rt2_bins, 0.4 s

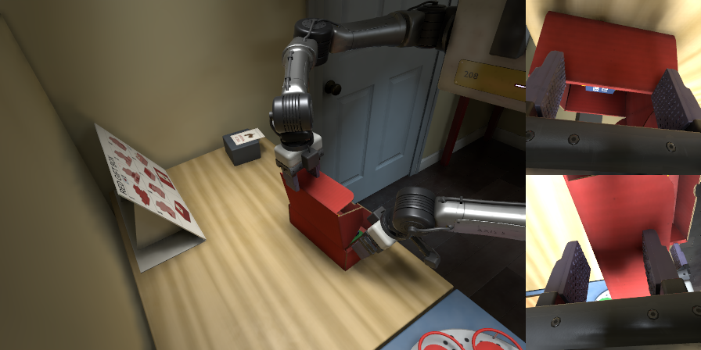R 627 -151 228, -11 0 -99, -99 4 11, 52. L 549 7 80, -1 -44 -90, 100 -2 0, 84. Base. Camera 1008 279 694, -42 -66 -62, -79 60 -10

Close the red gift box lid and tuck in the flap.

0 93 129 109 129 121 128 114 128 128 128 128 128 128 27 128 128 128
